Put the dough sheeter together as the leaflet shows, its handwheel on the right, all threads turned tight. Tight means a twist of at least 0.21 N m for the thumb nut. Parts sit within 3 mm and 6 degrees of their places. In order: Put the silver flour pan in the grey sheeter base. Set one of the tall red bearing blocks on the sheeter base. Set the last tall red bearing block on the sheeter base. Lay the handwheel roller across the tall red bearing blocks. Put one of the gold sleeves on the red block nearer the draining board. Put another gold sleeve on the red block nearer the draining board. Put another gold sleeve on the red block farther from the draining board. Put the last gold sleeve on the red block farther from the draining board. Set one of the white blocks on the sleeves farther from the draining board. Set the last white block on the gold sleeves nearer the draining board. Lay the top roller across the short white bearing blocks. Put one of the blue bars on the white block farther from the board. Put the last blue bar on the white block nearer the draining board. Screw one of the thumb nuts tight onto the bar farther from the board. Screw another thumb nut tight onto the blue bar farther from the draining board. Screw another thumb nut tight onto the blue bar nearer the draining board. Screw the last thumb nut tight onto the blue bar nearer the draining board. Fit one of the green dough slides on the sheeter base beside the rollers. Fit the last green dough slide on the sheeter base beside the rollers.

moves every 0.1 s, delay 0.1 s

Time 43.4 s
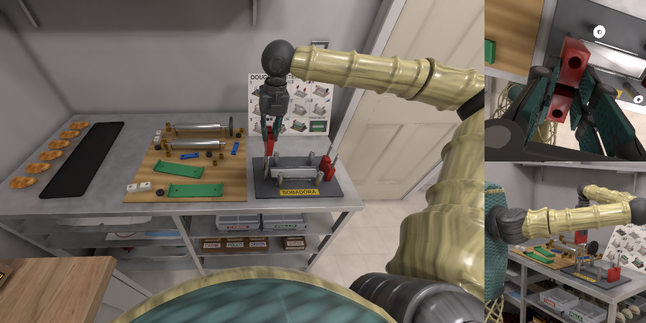C545 R524600385500600500600500504022e638552349 E481545

hold
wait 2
R500501500500500499500
R500503500501499498500
R500503500
R499503500
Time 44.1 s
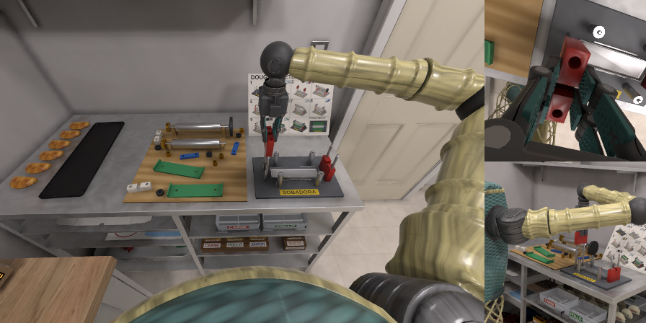C545 R524601385502600501600498504022e638552350 E481545

R499503499
R499504499
R500504500
R500503500
R500503499
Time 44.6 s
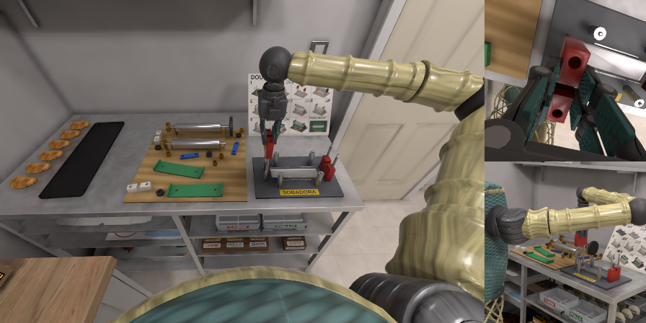C545 R524604385502600501600498504022e638553350 E481545

R499503499
R499503499
R500503500
R500502500
hold
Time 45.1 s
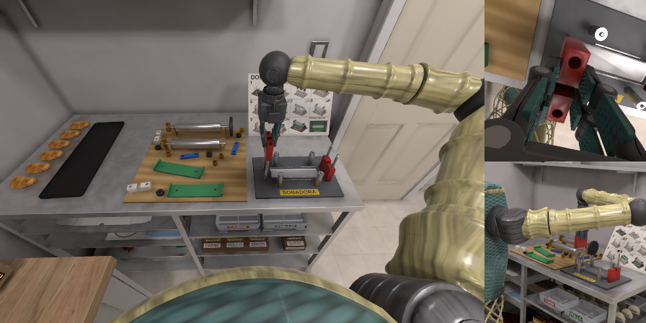C545 R524606385502600501600498504022e638553350 E481545

hold
R499498499
hold
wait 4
R499505499
R499514499
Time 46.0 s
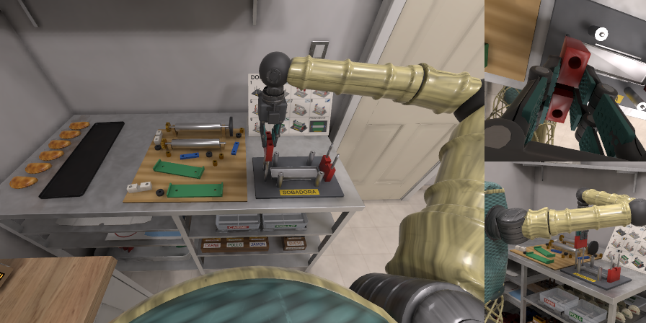C545 R524607385502600501600498504022e638553350 E481545

R500526499e502512501
R500535499e501515502
R500540500e501514502
R500539500e500512502
R500536499e500513502
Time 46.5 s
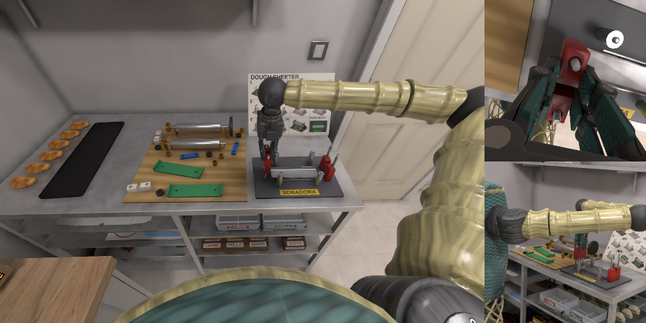C545 R524626385502600500600498504022e638560351 E481545

R500531499e499511502
R500521499e498508502
R500511499500500500510
R500504499500500500507
hold
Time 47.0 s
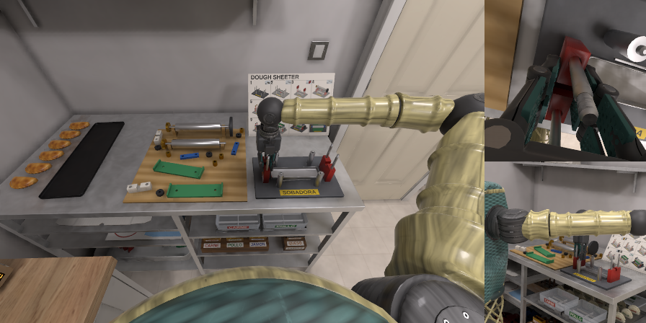C545 R524637385502600500600498505030e638564352 E481545

hold
hold
hold
R499491499
R499480499
R499464500
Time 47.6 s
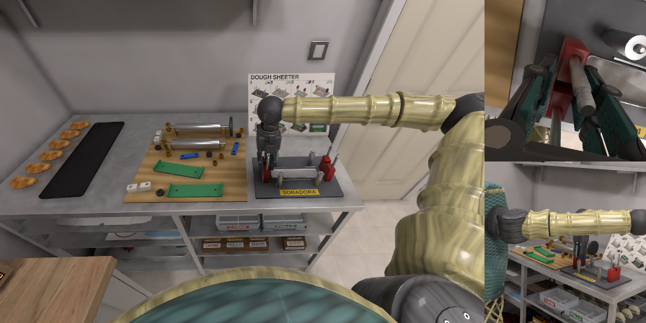C545 R524633385502600501600498505029e638563351 E481545

R499453500e501485497
R498453501500499500500e499485498
R495461504500497500500e494486502
R486471512500493500500e486489510
R477481521499487500500e476491518
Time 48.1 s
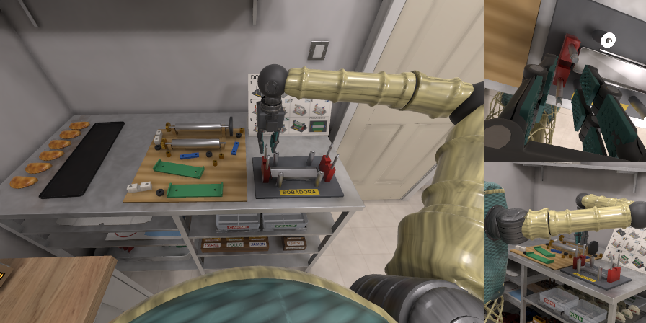C545 R522611388502600501599498510029e636555352 E481545

R466489532499480500500e464491526
R459495539500475500528e457494530
R456500541501473500500e453496530
R455503542501473501500e452498528
R455505543501473501500e451501526
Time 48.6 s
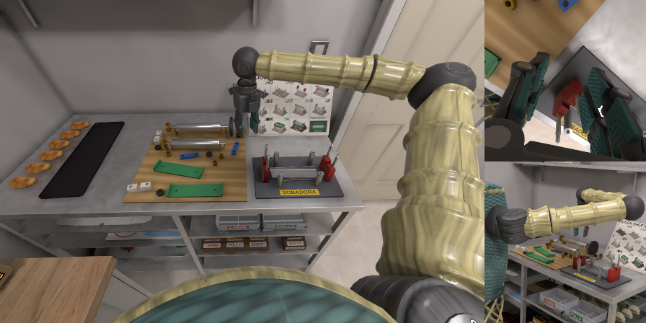C545 R500608408501600500585499553058e613552367 E481545

R455508543501473501500e450503524
R455510543501473501500e449506522
R456511542501473501500e449509520
R456513542501473500500e448509517
R456515542501473500500e445510515
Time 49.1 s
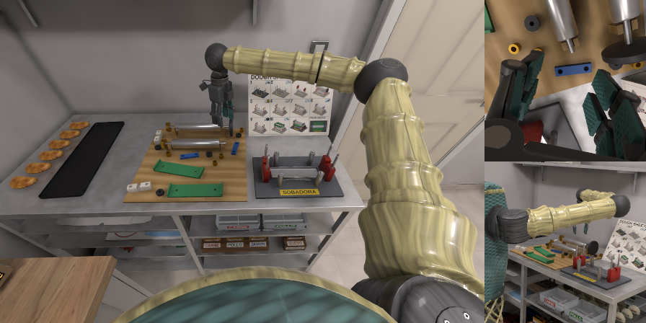C545 R476613431501600500548500588057e584555379 E481545

R456517541501473501500e444513513
R458519540501474501500e444515510
R463521536501477501500e447516507
R469523530502481500500e453514504
R479521520502487500500e468514502
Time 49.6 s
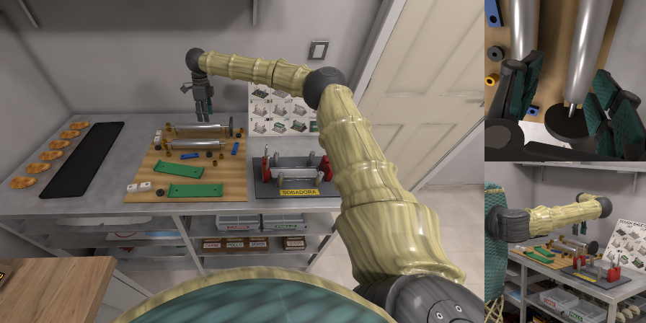C545 R455624452501600499505501600057e553563384 E481545

R489515511502493501500
R497509504
hold
hold
hold
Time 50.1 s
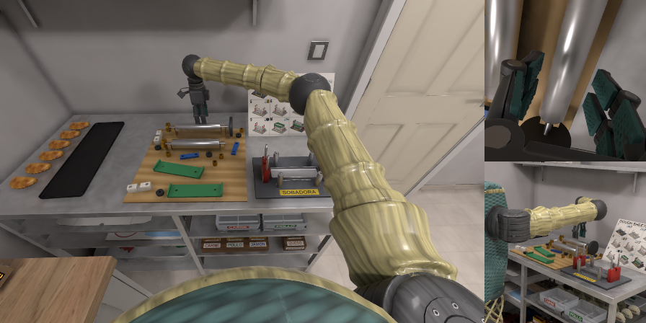C545 R452628455500600500498500600057e549566384 E481545

R500508501500500499500
R501517502500499499500
R500523501
R500525500
R500522499e499514501
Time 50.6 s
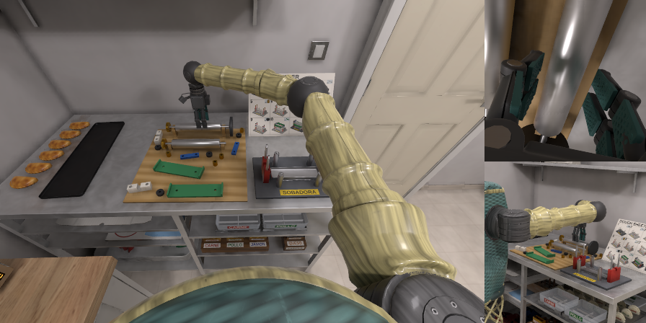C545 R452637455501600500497500600057e548569384 E481545

R500516499
R500508500
hold
hold
R500500500501500500476
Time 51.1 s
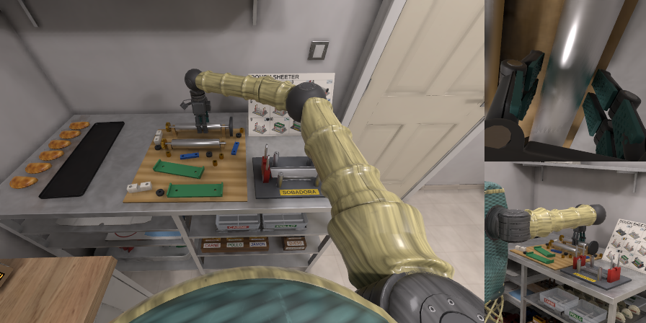C545 R452642455501600500497500600057e548572384 E481545

hold
R500500499500500500500
hold
R500499499
R500494499
R500488499
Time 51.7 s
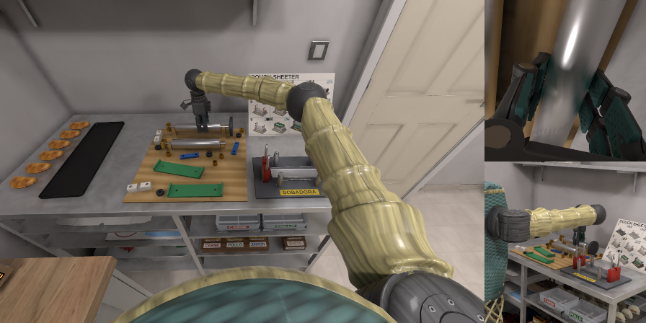C545 R452642455501600501497499600043e549572384 E481545

R502478498
R507471495e510486500
R516466488e523487500
R525468483e535484498
R533470479e544485496
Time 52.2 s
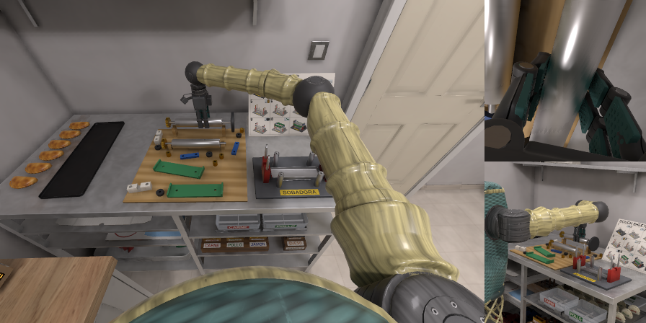C545 R457631451501600501497499600043e559565384 E481545

R538471476499500500500e548486494
R541472474
R541473473
R542475472e549490487
R542475472
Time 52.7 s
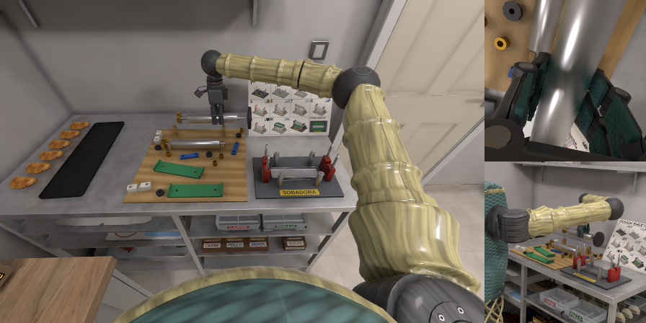C545 R478618438500600501498499600043e587558379 E481545

R542477472
R542477472e545493482
R543479471
R543480472
R544481471e544497476
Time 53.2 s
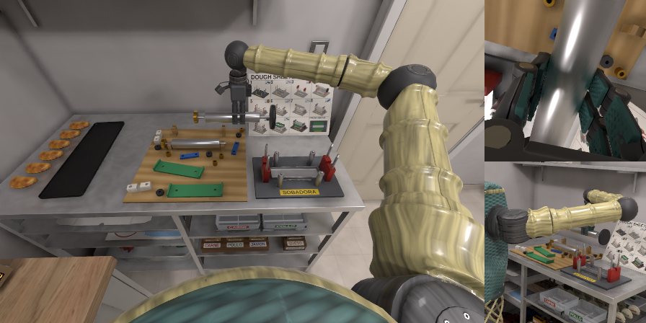C545 R502608423500600501498499600043e612554368 E481545

R544482471e543501475
R544483471499499500500
R543484471
R544486470
R544488470e539509468
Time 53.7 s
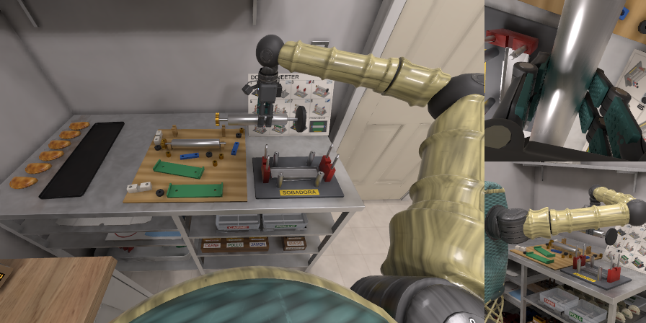C545 R526601408500600501497499600043e636556352 E481545

R545490470499500499500e538510466
R545494471e537511464
R544498471
R541504472
R535511476
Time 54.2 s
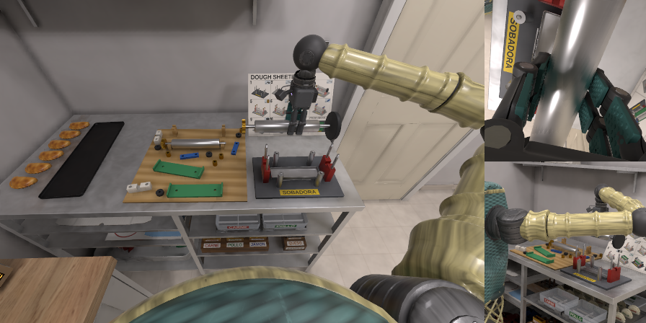C545 R551600392500600501497499600043e656562332 E481545

R526518482
R516524489
R507525494
R502519497
R500510499
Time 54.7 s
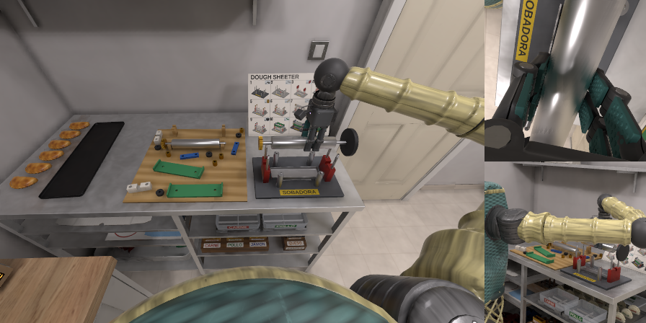C545 R561613386500600500497500600043e663568322 E481545

R499503499
hold
hold
hold
hold
R499504499
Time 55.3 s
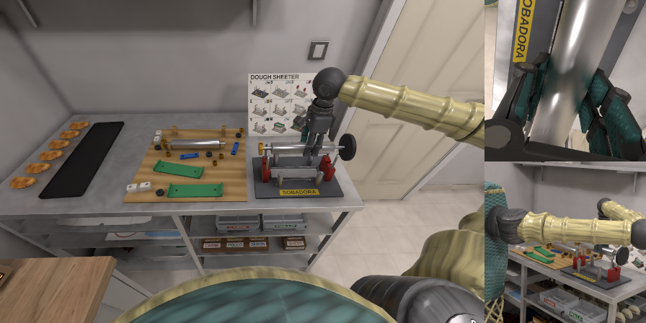C545 R562616386500600500497500600043e663568322 E481545

R500513499501500499500
R500522499
R500527499
R499523499
R499515499
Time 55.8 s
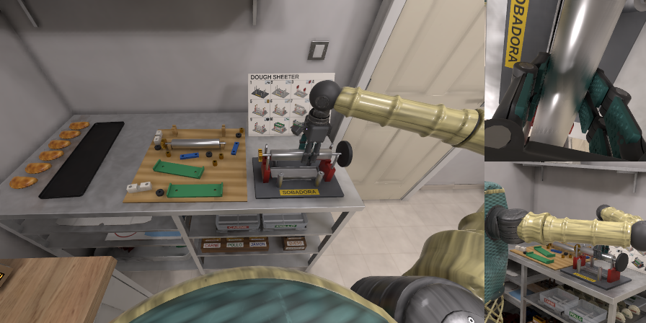C545 R562628386501600501497500600043e663570322 E481545

R499509498
R499508498
R499508499
R500508499
R500505499
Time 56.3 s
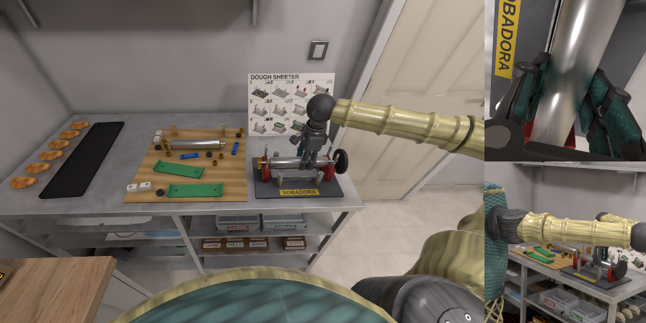C545 R562636386501600501496499600043e663571322 E481545

R499503499
R499500499
hold
hold
R499497500
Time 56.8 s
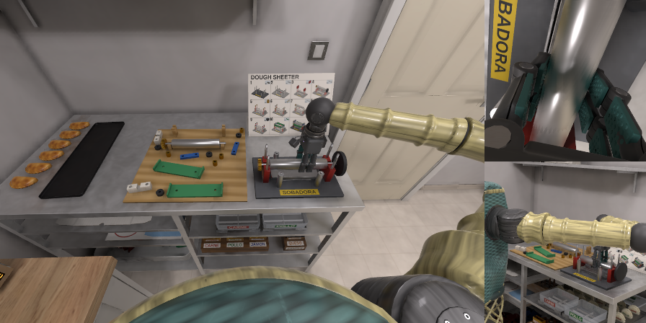C545 R562637386501600501496499600043e663571322 E481545

hold
hold
hold
R499496499
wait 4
R499499500500500500510
R499499500500500500507
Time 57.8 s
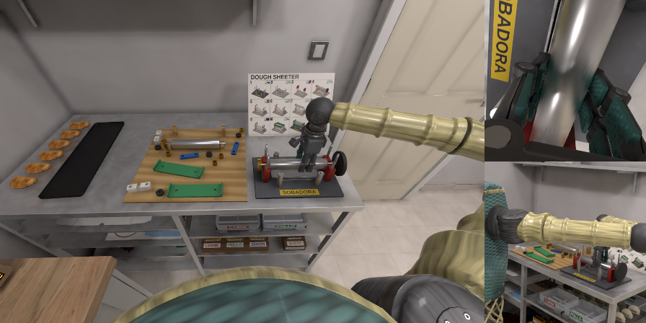C545 R562637386501600501497499600049e663571322 E481545

R500500499
hold
R500497499
R499491499
R498483501
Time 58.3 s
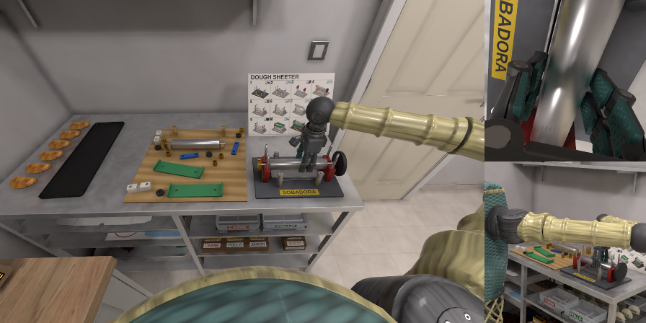C545 R562636386501600501496499600050e663571322 E481545

R497475504
R492473513
R484478525500502500500
R474484535500503500483
R464490539500504500500e467488542
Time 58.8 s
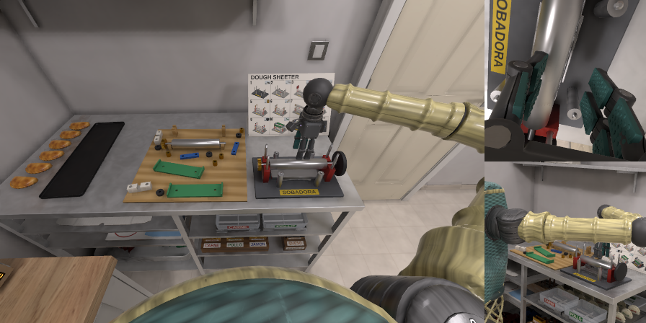C545 R555624396500600501499499600050e656566332 E481545

R456494535500505499500e463490544
R450498528500505500500
R446501521501505500500
R444504513501505500500e457493537
R442506506501504500500e459496533
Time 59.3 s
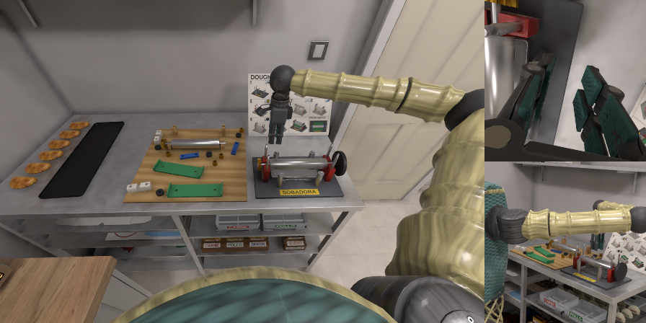C545 R528623410501600500508500600033e634560355 E481545

R442508501501504501500e457498531
R442509499501505501500e455497529
R442511498500505501500e455500527
R443513499500505501500e454502525
R444516500501505501500e453503523
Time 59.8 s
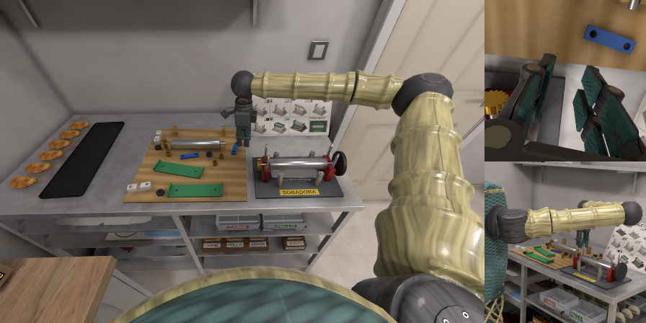C545 R496629411500600500517500599033e609559370 E481545

R449520502501504500500e455505520
R457522505500503500500e461508516
R471522505500502501500e472512511
R487519503
R497512501501501501500
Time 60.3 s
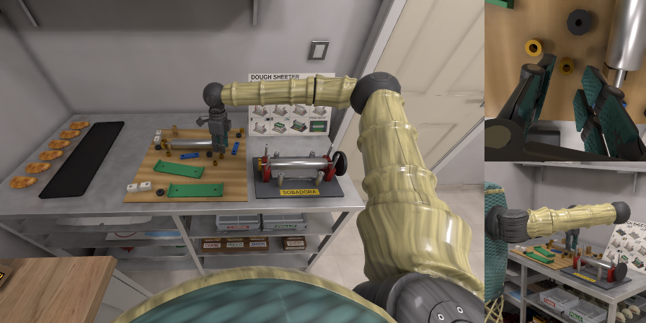C545 R477640412501600499522500598033e591563378 E481545

R500505499
hold
hold
R500500500
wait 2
R500500500
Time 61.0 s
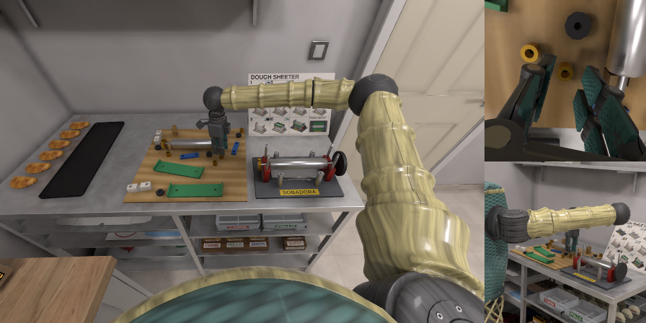C545 R477641413500600500523500597033e591564378 E481545

hold
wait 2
R500508500
R500516500500499499500
R500517500
R500513500500500500476e499509501
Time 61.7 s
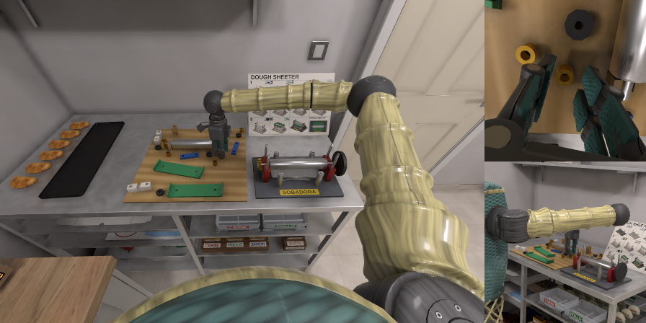C545 R477647413501600500522500598033e590566379 E481545

R500507499
hold
hold
R500499500
R500492500
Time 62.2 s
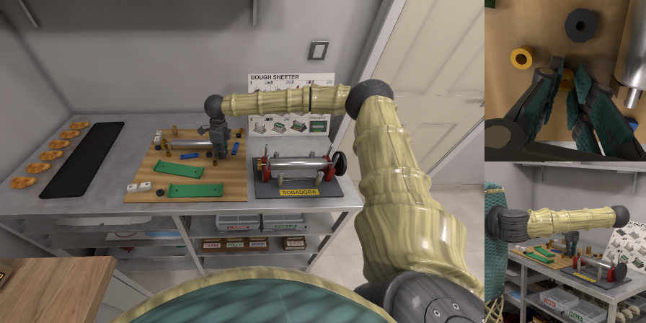C545 R477649413500600500522500597016e590568379 E481545

R502482499
R511471494501504500500e515486494
R522463489500508500500e525485490
R534457485499510500500e535483485
R541455482499513500500e542481480
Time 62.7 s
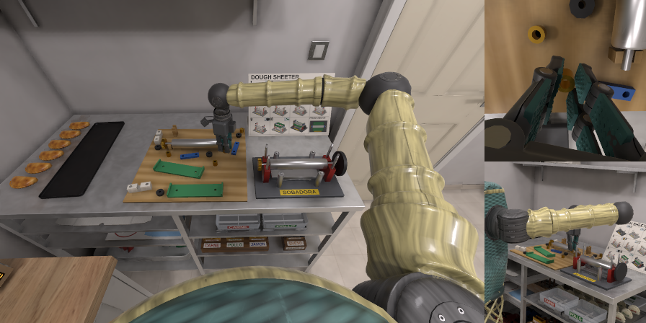C545 R486632409500600501532499595016e601560374 E481545

R545456480499515500500e546483476
R547458479499515499500e546486474
R549461478499515499500e546488471
R549465478499516499500e545491469
R544474480499515499500e541498471
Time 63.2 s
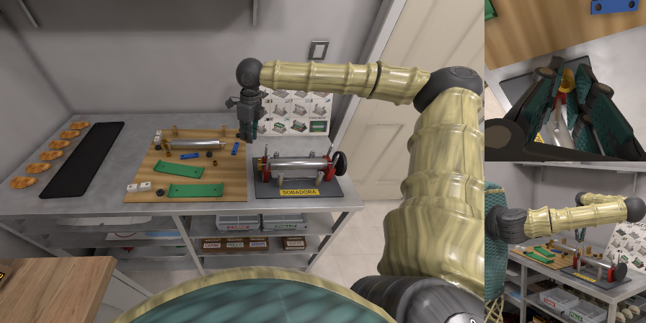C545 R512610397500600501558499582016e627553359 E481545

R537485484499512499500
R524498489499507499500
R511507494499504500500
R504507498
hold
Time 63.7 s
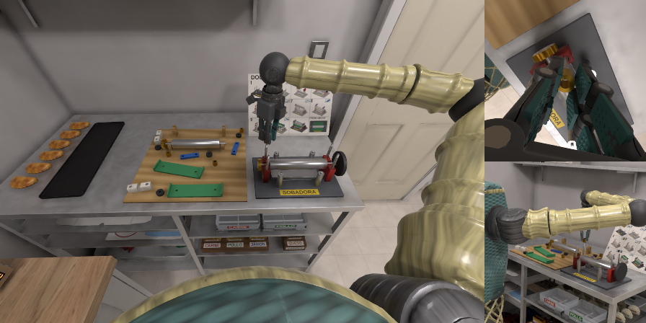C545 R524609392500600500568500573016e637554351 E481545

hold
hold
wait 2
R499499499
R498499499
hold
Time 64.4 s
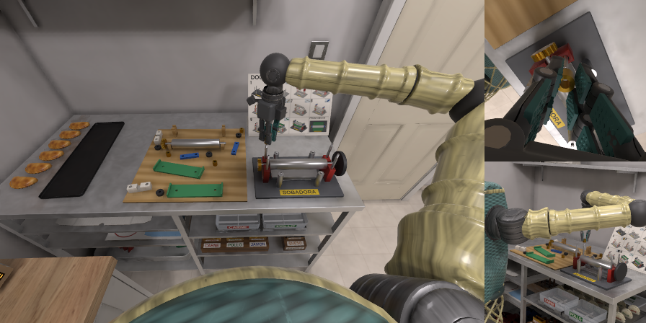C545 R524609392500600500568500574016e637554351 E481545

hold
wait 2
R500502500501500499500
R500504500
R500505499
R500505499
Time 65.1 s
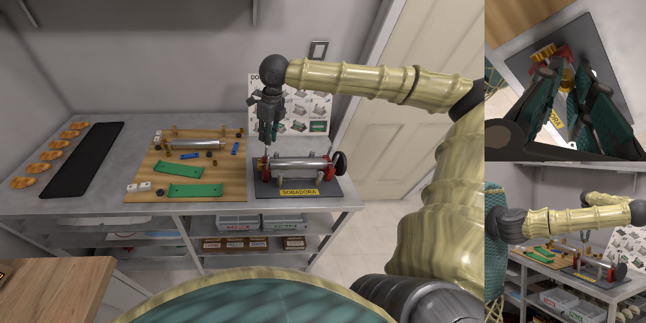C545 R524610392501600501568499574016e637554351 E481545

R500504500
R499504500
R499504499
R499504499
R500504500
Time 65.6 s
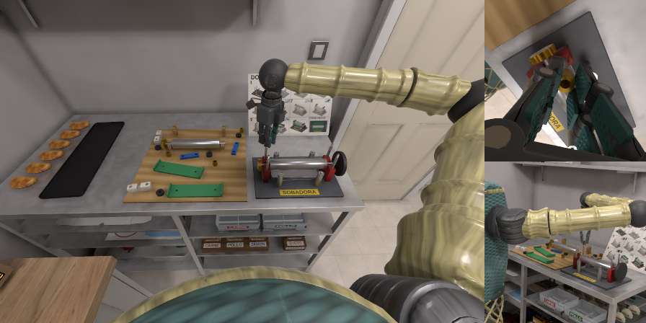C545 R524613392501600501568499574016e637555351 E481545

R500505500
R500505499
R499504499
R499502500
hold
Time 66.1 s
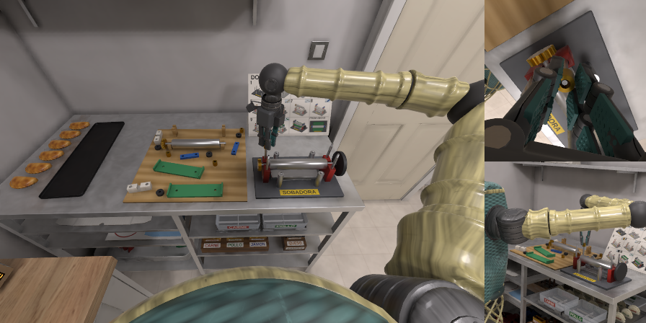C545 R524616392501600501568499574016e637556352 E481545

hold
R500507500e502507500
R500516500
R500526500
R500529500
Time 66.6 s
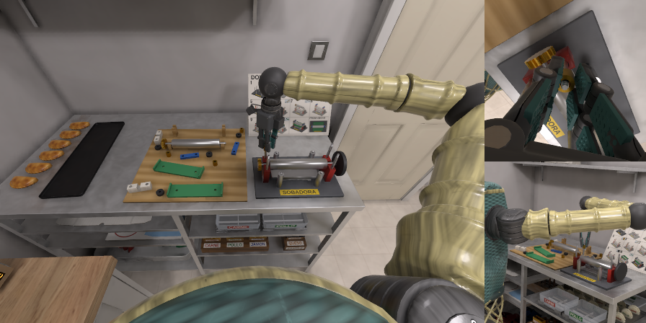C545 R524620392501600500568499574016e637559352 E481545

R500523500
R500513500500500500510
R500505500500500500509
hold
hold
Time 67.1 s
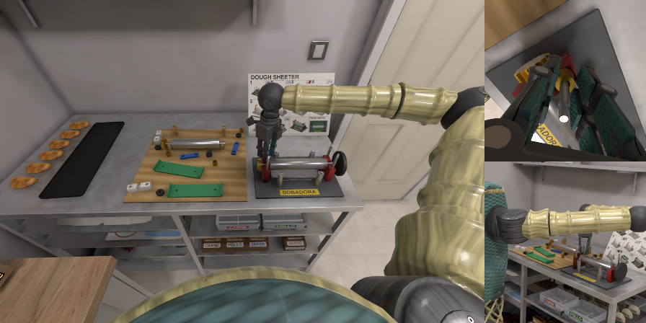C545 R524629392501600500568499574025e637560352 E481545

hold
hold
R499492499
R499483500e501498499
R499469500e502495498
R499459500
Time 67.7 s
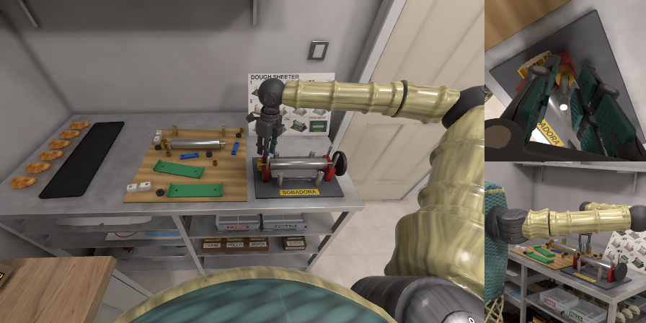C545 R524622392501600500568499574025e637559352 E481545

R493461500500498500500
R485471501500496500508
R473486505500493500500
R462498508500490500500e469494523
R453511508499487500500e461499528
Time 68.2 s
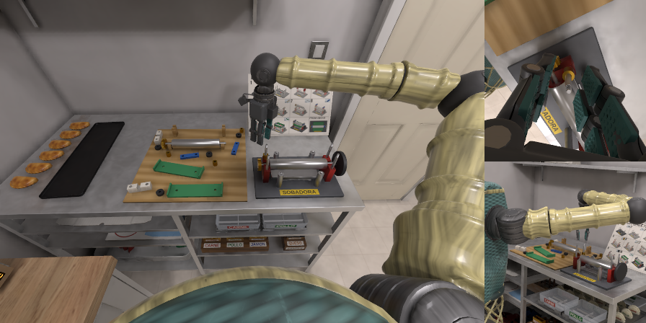C545 R513610394500600501560499580033e628552358 E481545

R449521508500486500500e456502529
R449527508500486500500e455506528
R451530508500486501500e456509525
R453534508501487501500e458511522
R455536508501488501500e458515520
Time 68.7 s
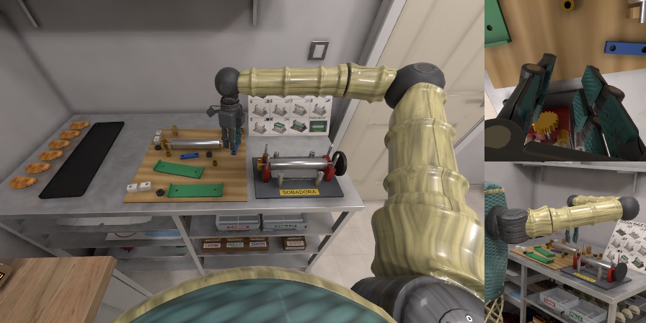C545 R486624399501600500537500593033e603556373 E481545

R460536507501489501500e461516517
R467535505501491501500e468516513
R479528503501494501500e479512508
R490519502e490510504
R497509501500499501500
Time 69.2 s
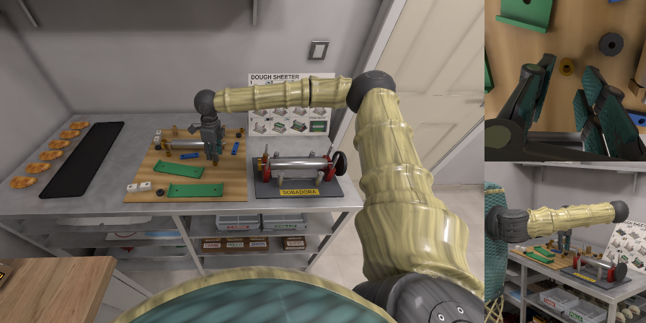C545 R471640401500600500523500597033e587563379 E481545

hold
hold
hold
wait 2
R501500500
hold
